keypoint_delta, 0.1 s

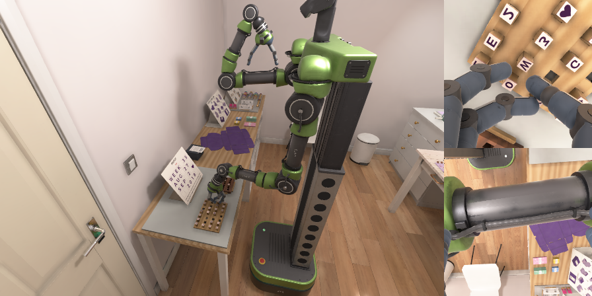R 209 244 1182, 0 100 0, -98 0 22, 126, tips 0 -75 146, 12 74 147, -12 74 147. L -63 967 870, 6 100 0, -96 6 -27, 1, tips 0 16 145, 12 -14 146, -12 12 128. Base. Camera 1831, -2 56 83, 100 3 0

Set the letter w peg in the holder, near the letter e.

R500500500 L499504496500499498492500493t500500500i500500500m500500500 B500500500
